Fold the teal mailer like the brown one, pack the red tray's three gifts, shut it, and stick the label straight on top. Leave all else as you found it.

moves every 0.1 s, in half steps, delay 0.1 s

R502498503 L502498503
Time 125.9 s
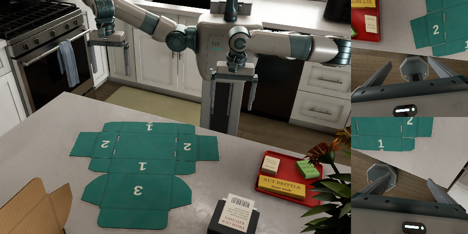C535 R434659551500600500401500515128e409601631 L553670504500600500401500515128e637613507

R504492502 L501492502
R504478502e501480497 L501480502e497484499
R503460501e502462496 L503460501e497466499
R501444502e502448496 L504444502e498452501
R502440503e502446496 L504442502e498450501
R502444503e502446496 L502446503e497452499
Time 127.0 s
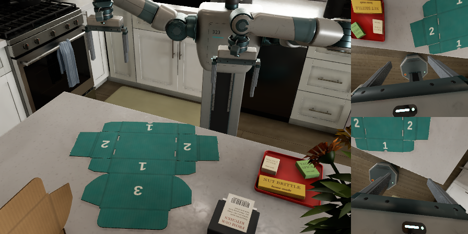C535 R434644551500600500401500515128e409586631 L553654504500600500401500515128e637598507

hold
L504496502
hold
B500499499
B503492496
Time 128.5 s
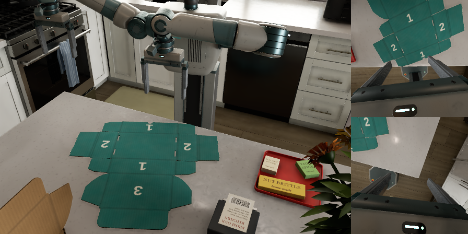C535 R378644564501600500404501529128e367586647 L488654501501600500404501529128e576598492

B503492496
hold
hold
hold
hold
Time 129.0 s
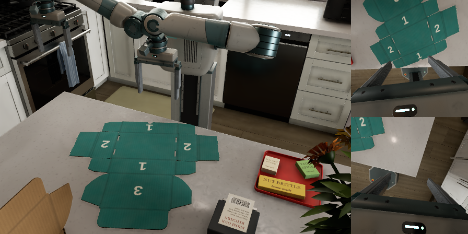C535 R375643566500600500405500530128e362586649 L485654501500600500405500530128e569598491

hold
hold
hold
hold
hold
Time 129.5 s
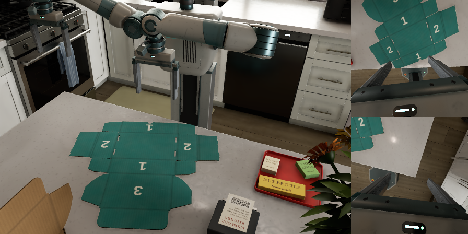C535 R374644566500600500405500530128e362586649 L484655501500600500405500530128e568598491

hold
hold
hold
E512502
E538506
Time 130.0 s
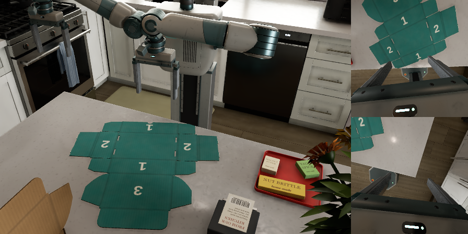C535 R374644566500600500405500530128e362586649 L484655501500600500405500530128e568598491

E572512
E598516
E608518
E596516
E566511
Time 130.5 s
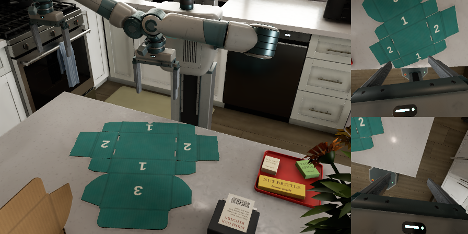C535 R374644566500600500405500530128e362586649 L484654501500600500405500530128e568598491

hold
hold
hold
hold
hold
hold
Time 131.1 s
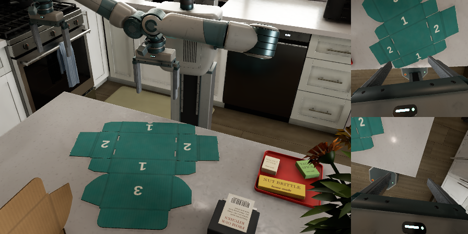C535 R374644566500600500405500530128e362586649 L484654501500600500405500530128e568598491

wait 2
R500496502
R498496502498502498500
R494496501495502497500
R490496502493504495500
R486496502491506493500e494522515
R482498503491506491500e493526519
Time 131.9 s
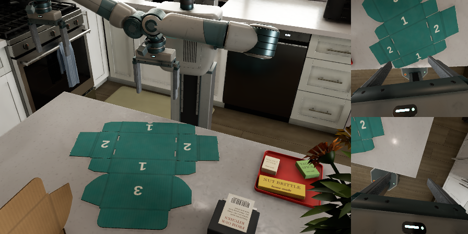C535 R373643566502600497405503532128e361589651 L484654501500600500405500530128e568598491

R478502502488508490500e491532520
R474508502488508488500e485548521
R472516502488510486500e483558519
R470524503489510483500e480568517
R472532500489510482500e480576513
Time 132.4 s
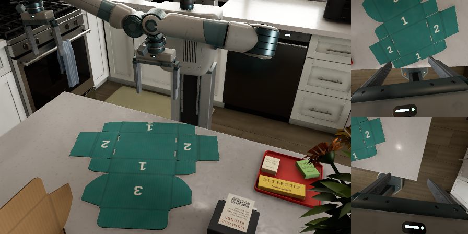C535 R367645566511599488408515537128e358598656 L484654501500600500405500530128e568598491

R473540496489510480500e479584507
R476548490490508477500e478594502
R481556483490506475500e478598489
R488562476490504473500e481598485
R497564466490502473500e483600470
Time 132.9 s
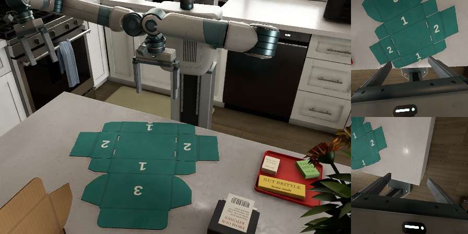C535 R361655563527594479415533540128e354617657 L484654501500600500405500530128e568598490

R505566457492500473500e483608458
R513568445492498473500e485612442
R526570433494494475500e488610425
R538566419494490475500e492606412
R550558407494486477500e497600395
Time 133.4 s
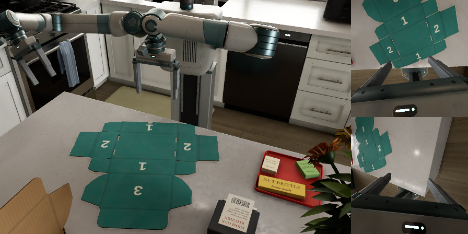C535 R362670552546585475423553537128e351639649 L484655501500600500405500530128e568598490

R563550399495484479500e504592384
R574542391495482481500e509574377
R585534387495480485500e515564366
R593524384496476488500e520546357
R603516382499474492500e527530350
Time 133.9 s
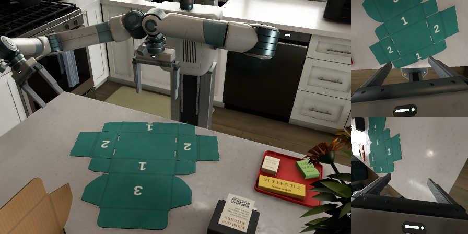C535 R376681529562576479429565525128e351657624 L484655501500600500405500530128e568598491

R609506383499472494500e534516347
R616500388500472500500e540500346
R617496394501472504500e547490351
R613498399504476512500e552472354
R602500405505480517500e553458364
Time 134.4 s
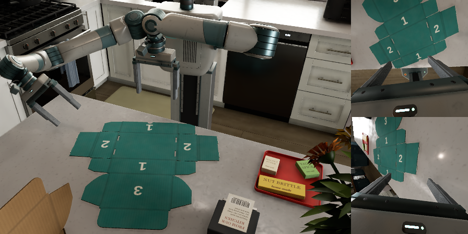C535 R400683504566574494426567510128e358660592 L484655501500600500405500530128e568598491

R587502411506484525500e555446376
R570502418505490530500e555442388
R554500422503494534500e557438398
R541496429502496536500e556432408
R532490434502496536500e558430418
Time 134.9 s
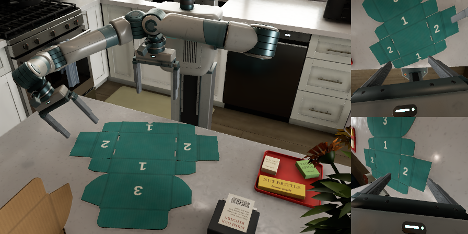C535 R416683485551586504414551505128e370650566 L484655501500600500405500530128e568598491

R522486438500498536500e555424428
R517482443498500537500e554426435
R510478448497500535500e554428445
R505474455495502533500e551434449
R502470459495502531500e550442456
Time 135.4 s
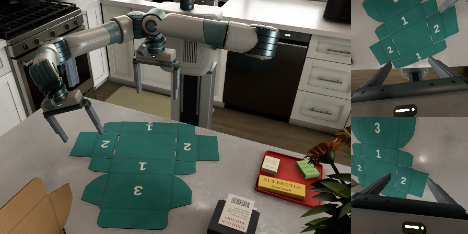C535 R420681472527596505404526504128e381634551 L484654501500600500405500530128e568598491

R498470464495502529500e547448462
R497470468496500525500e545454466
R494472473496502523500e540458471
R495474479495502519500e531464481
R495478485497502517500
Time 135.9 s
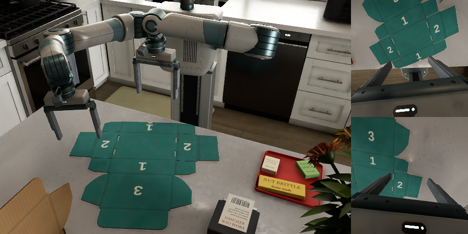C535 R419675465507600502400507504128e389622545 L484654501500600500405500530128e568598491

R496482488496500513500
R499488494
hold
hold
R500498502
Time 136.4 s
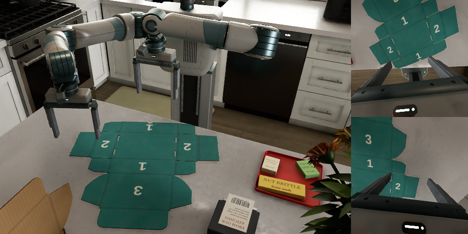C535 R418672462500600500400500504128e393618543 L484654501500600500405500530128e568598491

hold
hold
hold
hold
R503496506
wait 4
R502518502500502500466 L528520473500494500478
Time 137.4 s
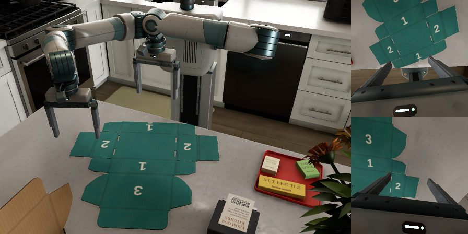C535 R418672463500600500400500504128e392618543 L484654501500600500405500530128e568598491

R502538502500502500460 L556544444500490500460
R502556502500500502460 L578564421500486500461
R504560501500500502460 L585568413500486500470
R504560501500500500460 L585566413500484500500e582550495
R501558504500500500460 L584566416498484500477
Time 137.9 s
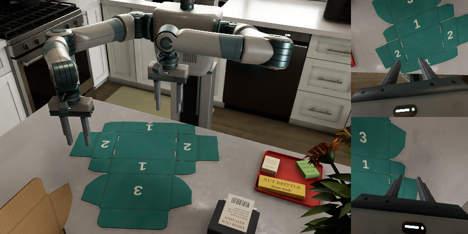C535 R419681462500600500400500505039e392622543 L497665487500600501403500523061e579605489

R499556504500500500468 L582564416498484500500
R499556504500500500490 L580566416498486500478
R500554502 L581566414500486500500
R500552502 L579568414500486500484
R500546502 L573572423498486500500
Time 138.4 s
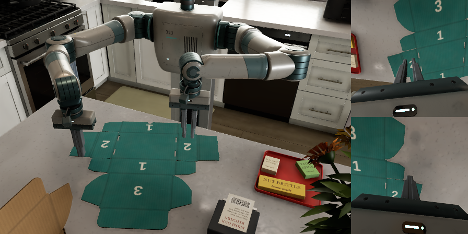C535 R418694463500600501400500505000e391629543 L514680469500600501401500512001e595616489

R501538504 L563576435498488498500e531542503
R501530504 L542584459498492498500e523542502
R500522502 L521586478
R500520502 L507580495
R500518502 L500560500
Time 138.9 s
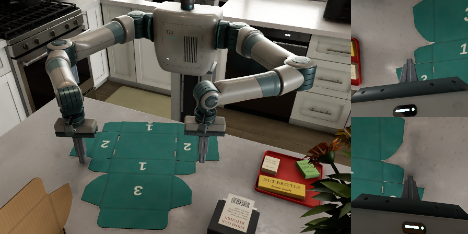C535 R418702462500600500400500505000e390633543 L524697457500600501400500505000e603625490

L498536502
R501504504
hold
L498504502
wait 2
R508502515 L490502516
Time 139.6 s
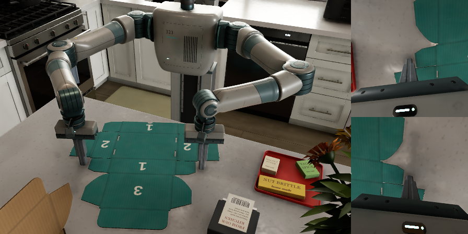C535 R419703462500600500400500505000e390635543 L524703457500600500400500505000e603629490

R517498530500502500500 L484500527
R518498552500506500500 L481498533500506500500
R515498567500512500500 L482498529500512500500
R507498572500516500500 L487498520500516500500
R505498568502516500500 L489498510500518500500
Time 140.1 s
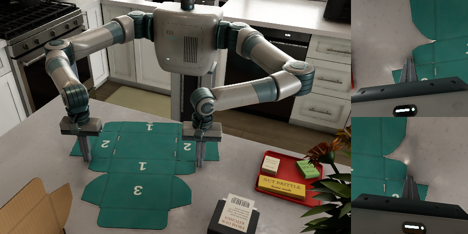C535 R421703469499600500400499508000e386634547 L522703461500600500400500508000e602629489

R502498564502516500500 L491498506500518500500
R504498564502518498500 L492498503500518502500
R504498564500518498500e467496534 L492498503500518502500
R506498564500518500500 L492498503500516500500
R505498558500516500500 L492498503500514500500
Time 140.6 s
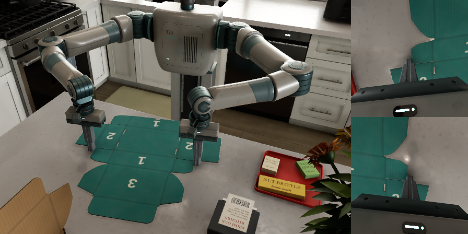C535 R422703482500600500402500521000e377634555 L520703462500600500402500521000e601630489

R506498550502514500500 L492498503500512500500
R504498538 L494498503500510500500
R504498528502506500500 L496498503500508500500
hold
R501500506 L500498500
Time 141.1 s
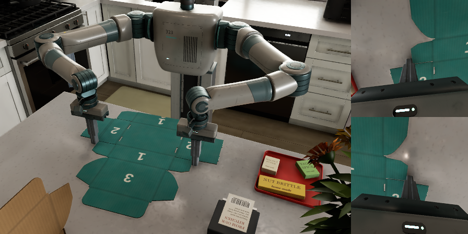C535 R423703492499600500405499530000e372634561 L519703462500600500404500530000e600630489

R492500489 L498500486
R488500476 L496500472
R492500473 L492500473
R501500480 L487500484
R508498489 L487498496
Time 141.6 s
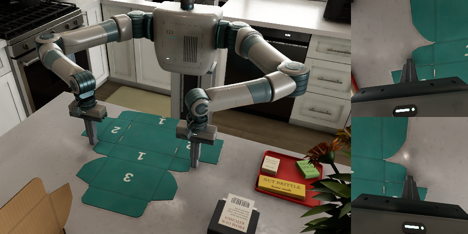C535 R421703490500600500405499531000e373634559 L518703459500600500405500530000e598630488

R509494494 L488494502
R510480496 L488482504
R514464498 L487464506
R524444496497500496500 L479444509501502504500
R530442495497500494500 L474440512501502506500
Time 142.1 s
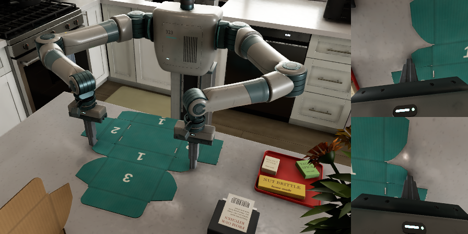C535 R422701488498600501405498531000e375633558 L517701457501600500405501530000e596629488

R508482501 L495484505e502492502
R481534509 L522536497501500506500
R475558510 L526560496
R489546506 L512546500
R508520501 L495518505
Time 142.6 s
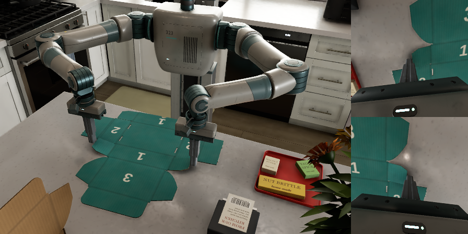C535 R421700488500600500405500531000e374633559 L517701457499600501405499530000e598628488

R516504499500500498500 L487502508
R516484499497500494500 L485482506501500504500
R516466497496500490500e498486500 L485468506501500508500
R521454495494500485500 L479454507505500515500
R527450494493500481500 L473450510505500519500
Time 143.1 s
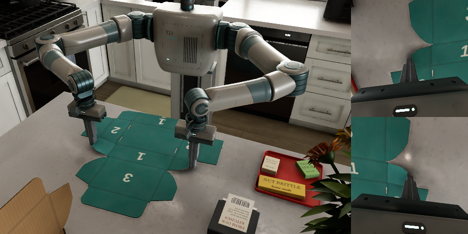C535 R423701488503600499405503531000e373634559 L516701458497600501405497530000e597629488

R537456490493500479500 L466456514508500523500
R544462487493500479500 L458462517508500523500
R550466486495500483500 L450466518505500517500
R554472483496500488500 L446472519504500512500
R558480483 L443480521
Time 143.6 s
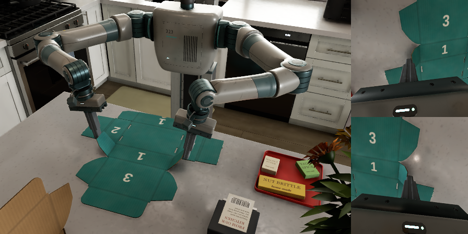C535 R431691485517598494406518530000e373632560 L508692461482598506406481530000e598627488

R562490482 L439490524
R566506481500500498500 L435504525500500502500
R566518481 L435518523
R560532484 L440532520
R552540486 L450542518
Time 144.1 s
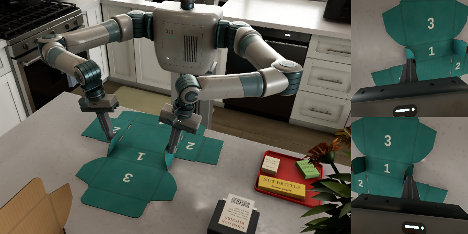C535 R444692481519598494407520530000e381633552 L494692465480598507407479530000e588628486

R539546490 L462546514
R527546494 L474546512
R516536497 L485534506
R508520501 L493520505
R504508501
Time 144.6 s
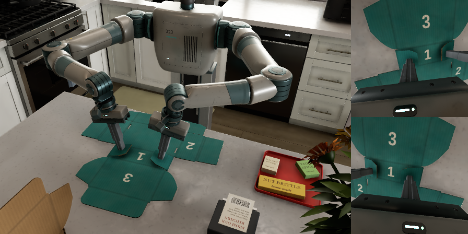C535 R451701479519598494407520530000e384638548 L488701467480598507407479530000e583633485

hold
hold
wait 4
R502498502 L499498504
R499482504 L502480502
R493460505 L510460500
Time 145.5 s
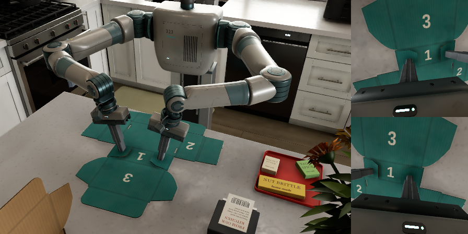C535 R451701479519598494407520530000e384638548 L487701467480598506407480530000e583633485

R475442510e484466513 L527442494
R457438521 L547440492e535466506
R436452545501500504500 L579452499497500496500
R424468571503500508500 L602468514497500492500
R432484596504500512500 L612484539496500488500
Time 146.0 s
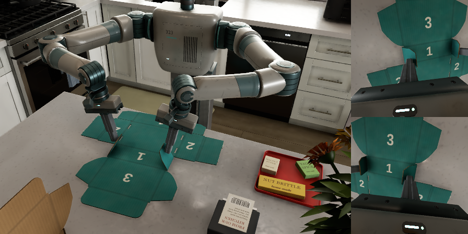C535 R443691483518598494407519530000e380632553 L497691466481598506407480530000e589627486

R449494611504500512500 L605496560498500488500
R473504624504500514500 L595504584498500486500
R489510631506500511500 L585510600498500486500
R500514636506500513500e466494550 L581514611498500486500e558492523
R502516637506500511500e471492547 L579516613498500486500
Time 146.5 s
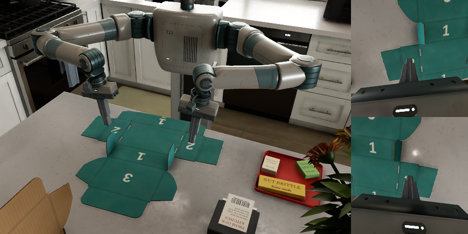C535 R435691507510599496405510531000e368630567 L518691481490599503405489530000e607625491

R504516639506500511500 L577514615498500488500
R503518635506500511500 L575516612498500488500
R503528617506500509500 L566530597498500490500
R503542593505500507500 L553544577498500490500
R503552556 L530554548
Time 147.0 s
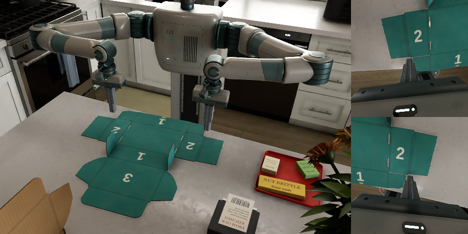C535 R435695535501600499405502531000e361630577 L533695503498600500405498530000e619624497

R504550526 L512550524
R503536508502500502500 L501534508
L501518504
hold
hold
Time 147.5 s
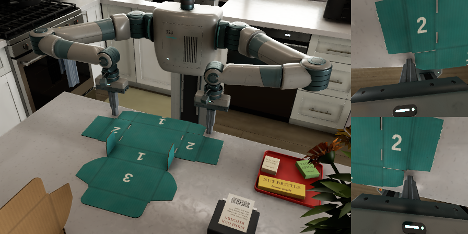C535 R436703540500600500405499531000e361635578 L536703507500600500405500530000e620630497

hold
R512500500 L490502504
R524500496 L479500505500502500500e476492488
R527498494e516494473 L475498506e473496486
R519494495 L479494505e478494489
R512480496 L486482504e485488494
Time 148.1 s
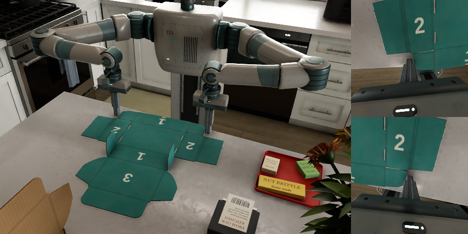C535 R438703539499600500405499531000e362635575 L534703508500600500405500531000e617629495

R514464498498500498500 L487464506500500502500
R523444494497500494500 L477444510501500504500
R527442494 L473442510501500508500
R506484501497500492500 L494484503
R479536509 L521536495
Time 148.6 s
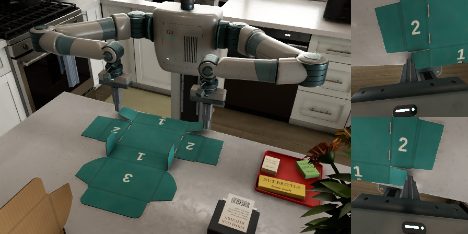C535 R440696538499600501405499531000e364629573 L532696508501600500405501531000e614624494

R475558510 L525558494
R491546506 L510544498
R508520499 L493520505
R516504497 L485504506
R515484495497500496500 L485484506503500504500
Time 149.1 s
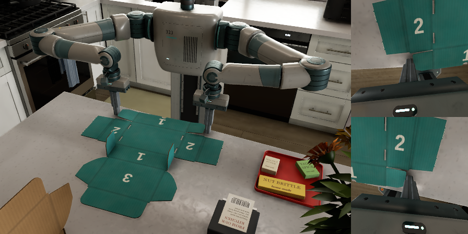C535 R438703539501600500405502531000e361635577 L534703508498600500405498531000e618629496

R515468495497500492500 L485468506503500508500
R521454495495500485500 L479454509505500515500
R527450494493500481500e487482520 L473452510505500521500e525484514
R537454490492500477500e489486520 L464454514508500523500
R542462487492500477500 L456460515508500523500
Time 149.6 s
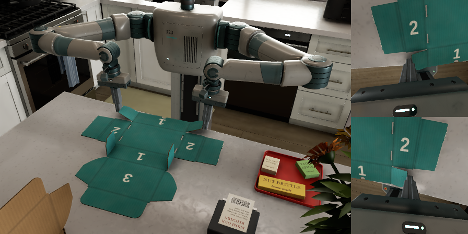C535 R441697538508600498405508531000e361632578 L530697509492600503405492531000e620627497

R548468486495500483500 L450466518505500517500
R552472484496500488500 L448472518504500512500
R558480483 L444480519501500508500
R564492482 L441492522
R566506481 L435506523e428496469
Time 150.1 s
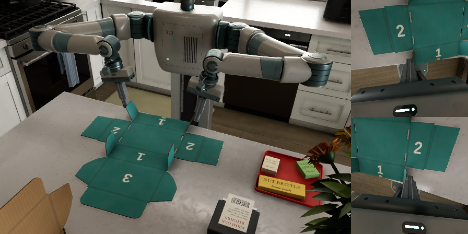C535 R451690535519598494407520530000e362630575 L520690512481598506407480530000e617626496

R566518479 L435518523
R560532482 L441530522
R552542486 L449540520
R539546490 L462546516
R527546494 L474546512
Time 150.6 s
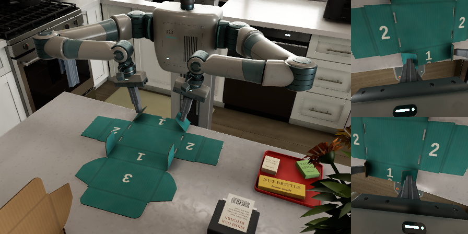C535 R464694530519598494407520530000e372633561 L507694516480598506407479530000e602627490

R516534497 L485534508
R508520501 L493520505
R504508501
hold
R502502502500500498500
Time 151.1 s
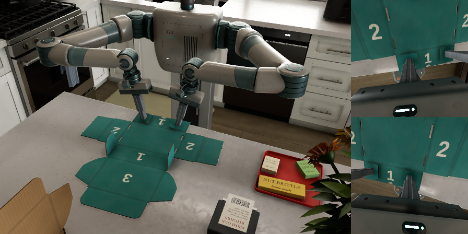C535 R468701529519598494407520530000e374638558 L504701517480598506407479530000e598631488

L498502502
hold
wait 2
R502498502 L500498502
R499480504e498480502 L504480501
R493460505 L510460498
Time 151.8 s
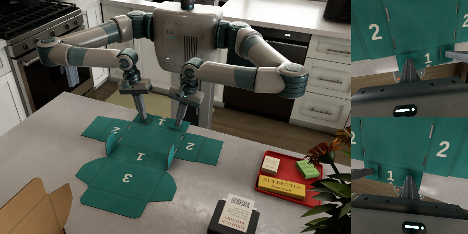C535 R468701529519598494407520530000e374638559 L504701517480598506407479530000e598631488

R475444510 L527444494
R456440515 L543440489500500502500
R429452509502500502500 L555452489508496513500e599488537
R412466492506500501500 L561468490514494524500
R427482459512500502500 L564478492520490533500
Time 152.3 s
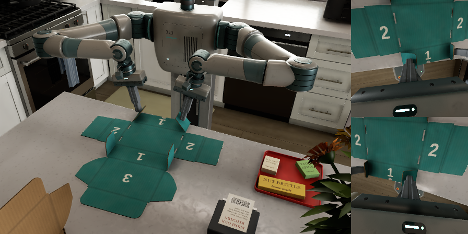C535 R461691531519598494407520530000e369631565 L510691516478597507407477530000e607626491

R458494430516498501500 L562482494522490537510
R504502408519498503500 L555484503522490539509
R539510401519498503500 L547484515522490539519
R570514406519498503500 L536484533522490539500
R590518415517498503500e608504388 L524484547522490539525
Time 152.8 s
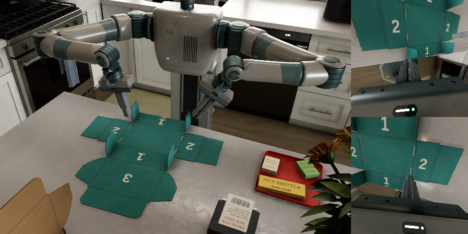C535 R454690516519598506407516532000e372631561 L522687515452586519416449517014e638634509

R601520423517498503500e616504392 L515486556522490539500
R601520425514498502500 L508486562522490539513
R592522432512500502500 L499488555522490539500
R578526445511500502500 L485492545522490539510
R551532465506500501500 L466498530522490539500
